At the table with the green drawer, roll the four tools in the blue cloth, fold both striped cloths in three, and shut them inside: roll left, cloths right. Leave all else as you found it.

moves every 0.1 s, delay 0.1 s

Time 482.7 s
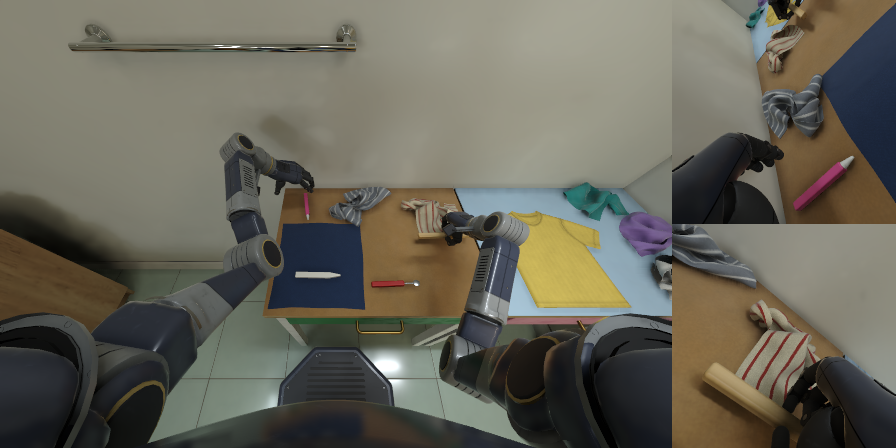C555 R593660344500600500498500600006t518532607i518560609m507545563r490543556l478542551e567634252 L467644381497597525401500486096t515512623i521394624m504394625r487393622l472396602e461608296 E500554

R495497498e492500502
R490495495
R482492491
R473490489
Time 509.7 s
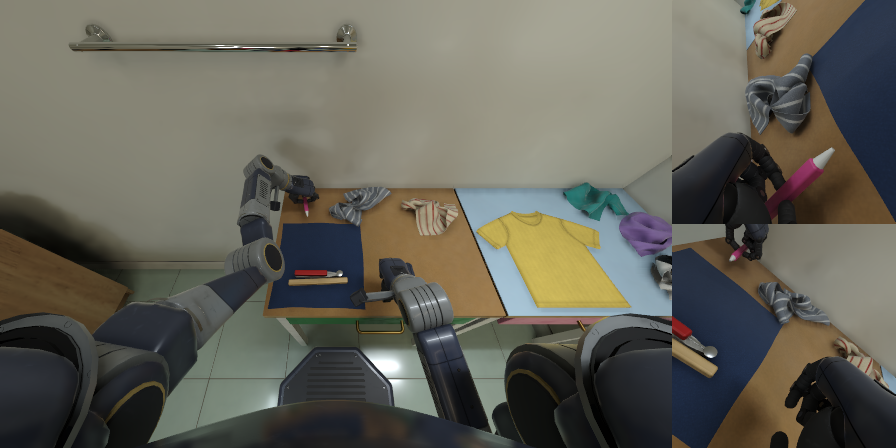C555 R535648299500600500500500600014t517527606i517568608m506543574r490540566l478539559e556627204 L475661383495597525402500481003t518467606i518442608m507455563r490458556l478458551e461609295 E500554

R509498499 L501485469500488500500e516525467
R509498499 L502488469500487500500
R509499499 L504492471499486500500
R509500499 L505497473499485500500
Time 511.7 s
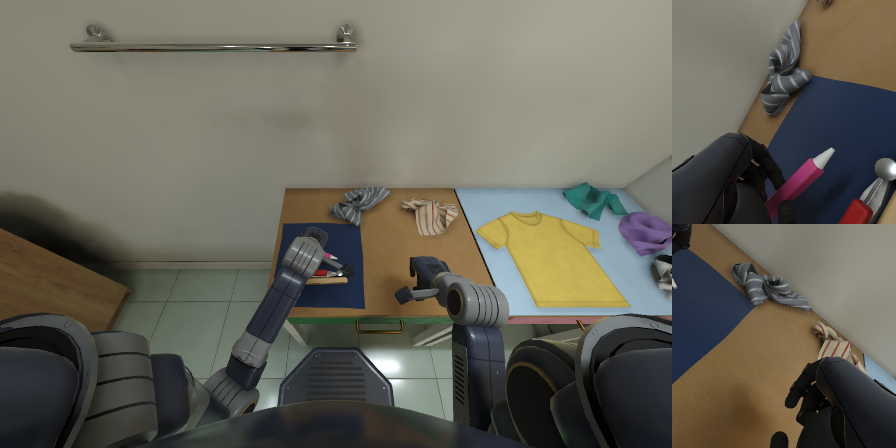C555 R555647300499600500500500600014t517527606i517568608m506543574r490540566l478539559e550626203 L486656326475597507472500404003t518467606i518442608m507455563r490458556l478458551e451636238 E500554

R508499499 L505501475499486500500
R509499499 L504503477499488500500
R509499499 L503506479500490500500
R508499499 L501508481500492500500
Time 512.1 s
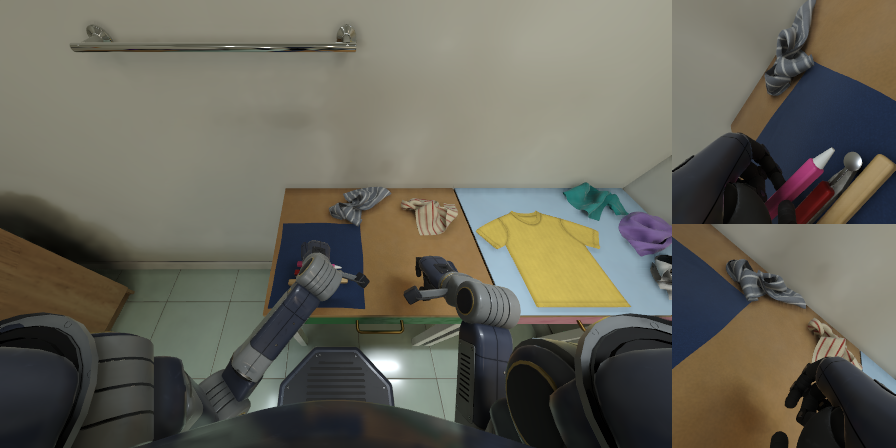C555 R558647299499600500500500600014t517527606i517568608m506543574r490540566l478539559e549627204 L488656317474597503490500401003t518467606i518442608m507455563r490458556l478458551e447636237 E500554

R507499499 L500509484500494500500
R505499500 L500507489
R504499500 L500505493499498500500
L500502496
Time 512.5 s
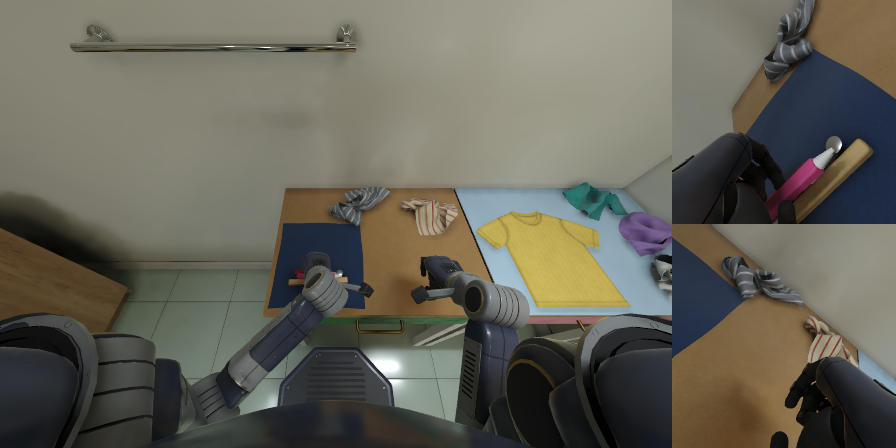C555 R562646300500600500500500600014t517527606i517568608m506543574r490540566l478539559e548628206 L488660310474597501499500400003t518467606i518442608m507455563r490458556l478458551e443635236 E500554

hold
hold
L500502499
L500504500
L500507500
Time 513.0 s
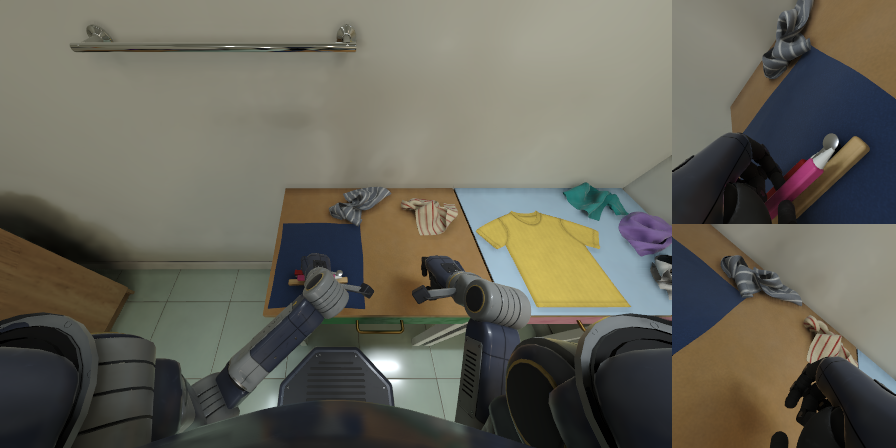C555 R562646300500600500500500600014t517527606i517568608m506543574r490540566l478539559e548628206 L488661309474597500500500400003t518467606i518442608m507455563r490458556l478458551e443635236 E500554

L500509500
L499508500
L499505500
hold
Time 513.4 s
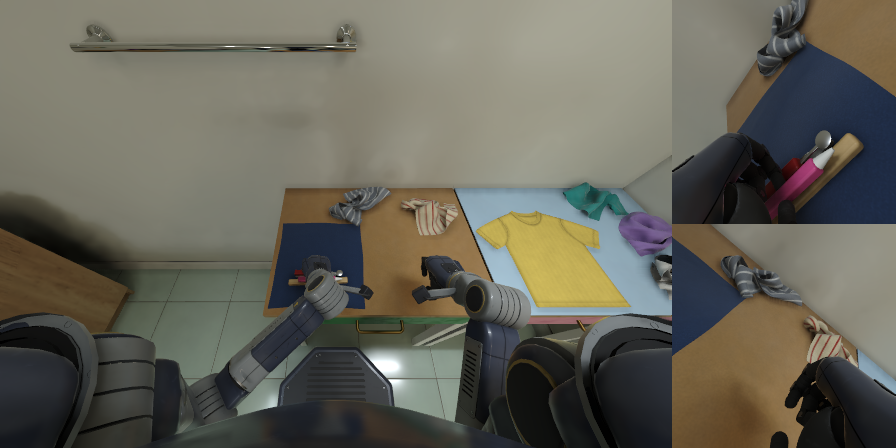C555 R562646300500600500500500600014t517527606i517568608m506543574r490540566l478539559e548628206 L488664309474597500500500400003t518467606i518442608m507455563r490458556l478458551e442635235 E500554

L500501499
hold
hold
Lt500499499i500503498
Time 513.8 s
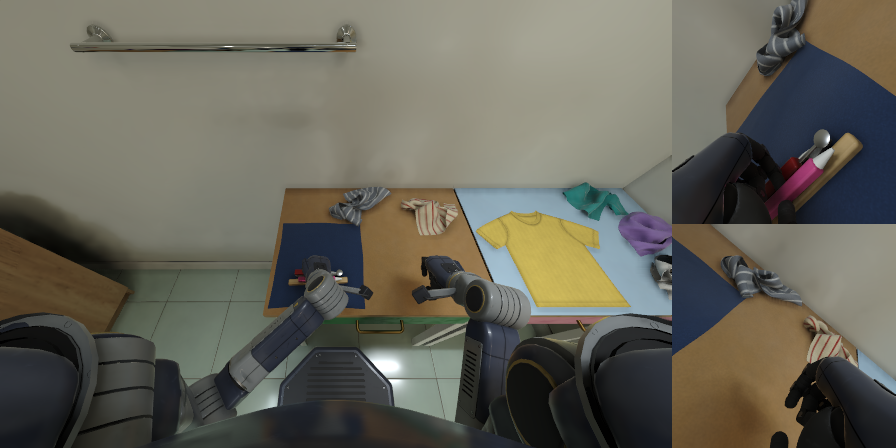C555 R562646300500600500500500600014t517527606i517568608m506543574r490540566l478539559e548628206 L488665310474597500500500400003t518467606i518442608m507455563r490458556l478458551e442635235 E500554

Lt500500499i500501500
Lt500502500i500498500
Lt500503500i500497500
Lt500504500i500496500
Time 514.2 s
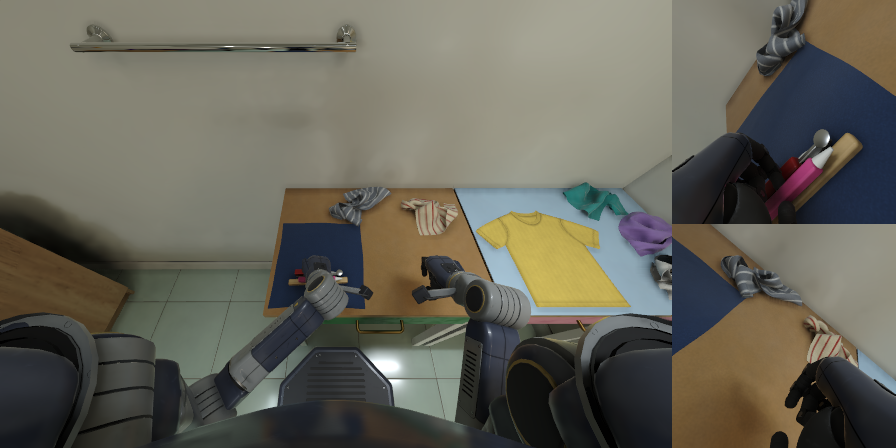C555 R562646300500600500500500600014t517527606i517568608m506543574r490540566l478539559e548628206 L488665309474597500500500400005t518468606i518441608m507455563r490458556l478458551e442635235 E500554

hold
Lt500501500i499497501
Lt500499500i499497501
hold
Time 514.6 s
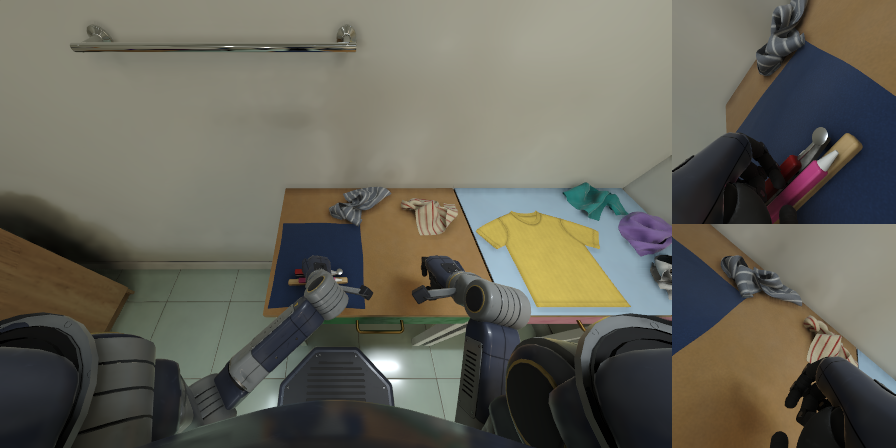C555 R562646300500600500500500600014t517527606i517568608m506543574r490540566l478539559e548628206 L488665309474597500500500400010t518471606i518438607m507455563r490458556l478458551e442635235 E500554

L499501500i500497501
hold
hold
Li500498502
R499500499
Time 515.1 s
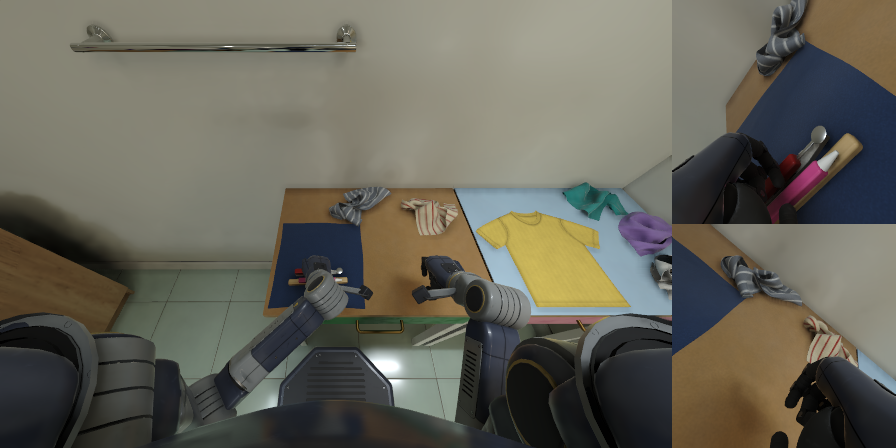C554 R562646300500600500500500600014t517527606i517568608m506543574r490540566l478539559e548628206 L488665310474597500500500400009t518470606i518437607m507455563r490458556l478458551e442635235 E500554

R496500498 L499499500
R491501498 L499496500
R483503497 L499491499i499499501
R476504495 L499486499m500501504r500501502l500501501
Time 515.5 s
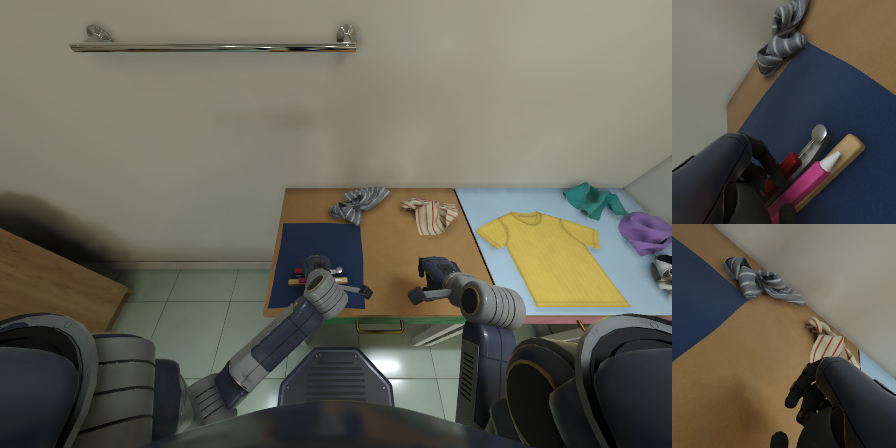C555 R559647299500600500500500600014t517527606i517568608m506543574r490540566l478539559e548627205 L488664310474597500500500400010t518470606i518435609m507455563r490458556l478458551e442635235 E500554

R473504494 L498484498i500500499m500501506r500501506l501502505
R471505494 L494484495m500500506r500501506l500501504
R471505494 L486484491i500500499m500500506r500501503l501502504
R471505494 L478485487500500499500m500501505r500500502l501502503
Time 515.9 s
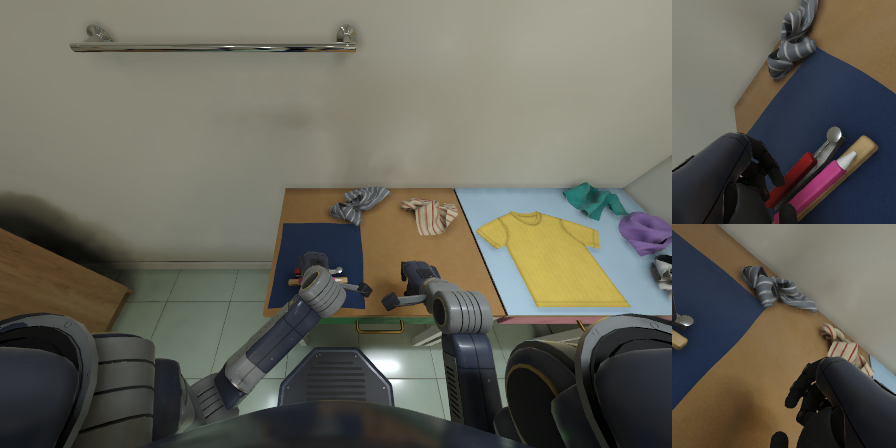C555 R547649297500600500500500600014t517527606i517568608m506543574r490540566l478539559e551624199 L486657308474597500500500400010t518470606i518435608m507456569r490459562l478460555e443635235 E500554

R470505494 L472490484500500496500m500501504r500500502l501501503e464493488
R470505494 L468494482500500493500r500500502
R470505494 L466497482500500491500r500500502
R471505494 L466500482500499490500m500500501r500500502l500500501
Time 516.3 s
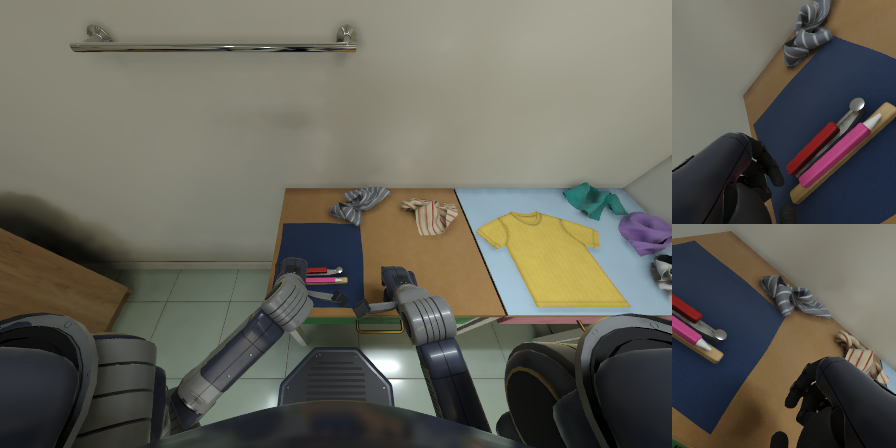C555 R534651295500600500500500600014t517527606i517568608m506543574r490540566l478539559e554622197 L473653301482598500500500400009t518470606i518435608m507457573r490460564l479461558e428632230 E500554

R473504495 L468501482500500489500r500500502l500500501
R475504495 L471502484500500490500l500500501e456459464
R482503496500500500500 L479501488500500493500e470466473
R489502498 L487500492500500495500e484478483
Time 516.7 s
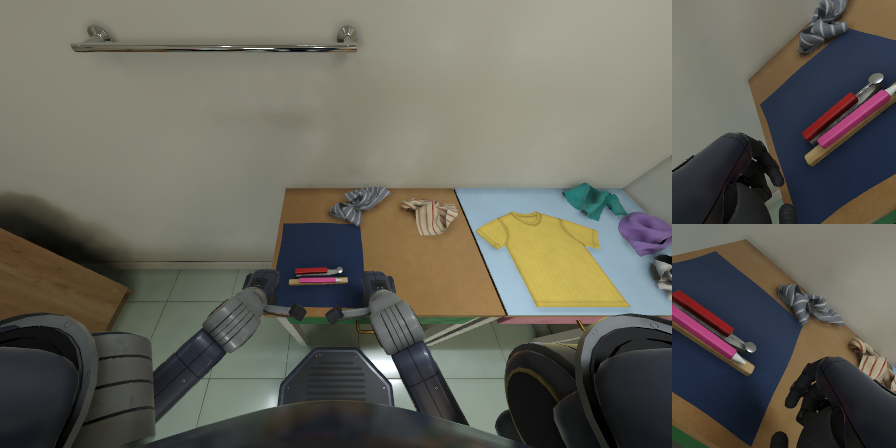C554 R523653293500600500500500600014t517527606i517568608m506543574r490540566l478539559e556624199 L461654295496600500500500400009t518470606i518435608m507457574r490460566l479461559e407617215 E500554

R495501499 Le493490491
L499500499
R501500499500500500500
hold
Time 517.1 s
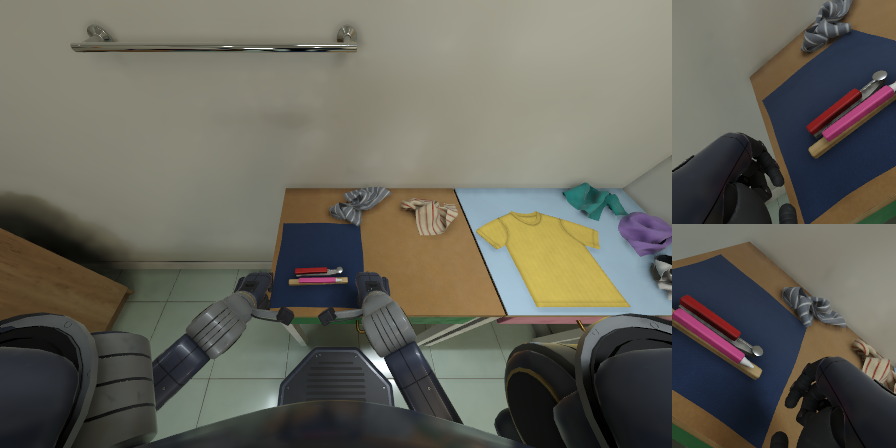C554 R520654292500600500500500600014t517527606i517568608m506543574r490540566l478539559e557625200 L458654293500600500500500400009t518470606i518435608m507457574r490460566l479461559e403611210 E500554

hold
R501500500
hold
L501500500
hold
L501500500
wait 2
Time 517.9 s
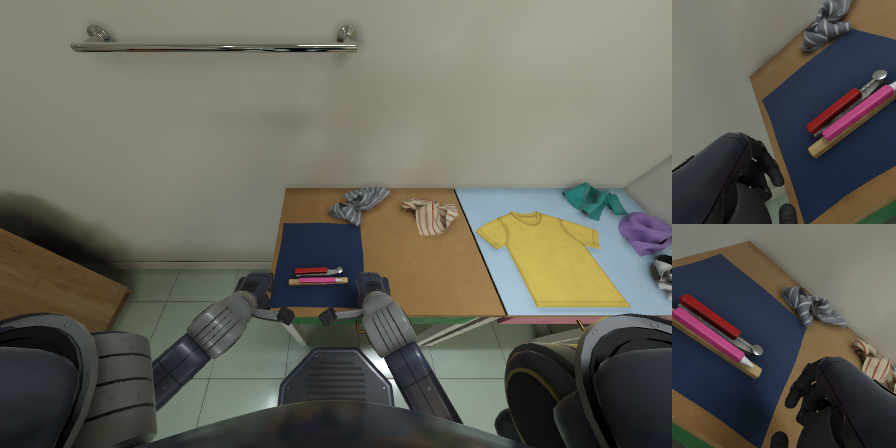C554 R520654292500600500500500600014t517527606i517568608m506543574r490540566l478539559e557625200 L458654293500600500500500400009t518470606i518435608m507457574r490460566l479461559e403611211 E500554

hold
Lt500503505i500496506m499500504
Lt500514514i498484515m499496521
Lt500525518i502470517m498473543
Lt499534512i505467509m500448544
Lt499528503i507478501m500444527
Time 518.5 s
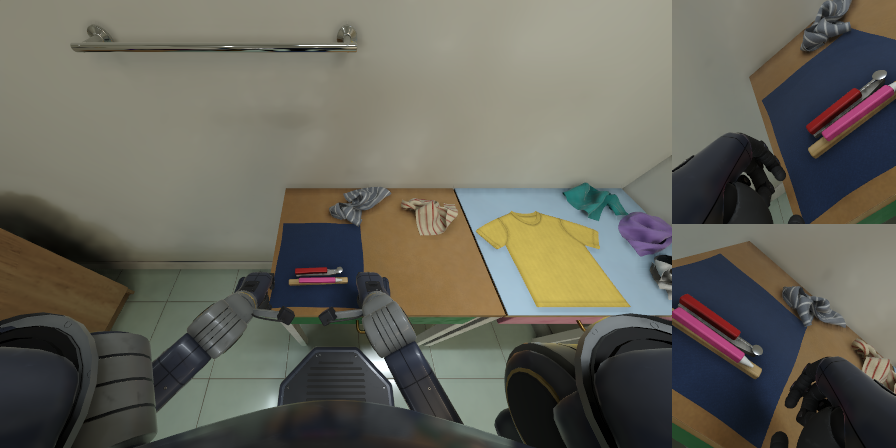C554 R520654292500600500500500600014t517527606i517568608m506543574r490540566l478539559e557625200 L458654293500600500500500400024t518479616i516424620m506456589r490460566l479461559e403611211 E500554

Lt497516498i505490498m502466506
Lt498507498m501484500
hold
hold
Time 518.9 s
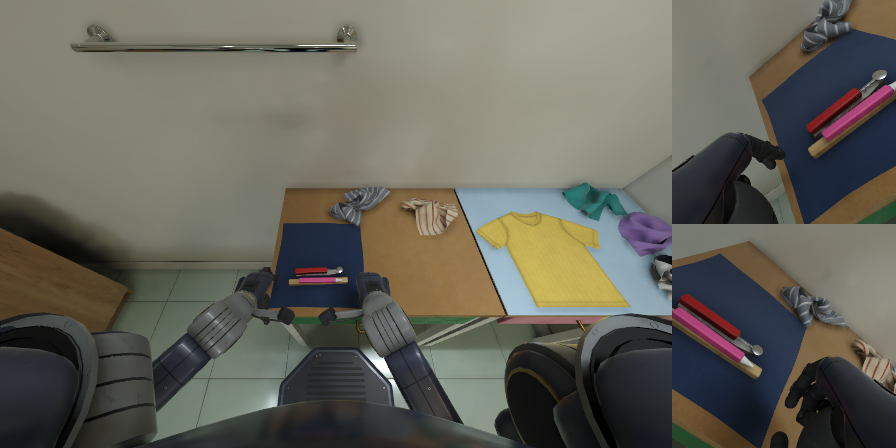C554 R520654292500600500500500600014t517527606i517568608m506543574r490540566l478539559e557625200 L458654293500600500500500400096t516511623i523396625m506397625r490460566l479461559e403611211 E500554

hold
Rt500498503i500503505m500500503
Rt501489513i499513514m499502519
Rt501476517i501526516m499522540
Rt498469512i503529510m500547545
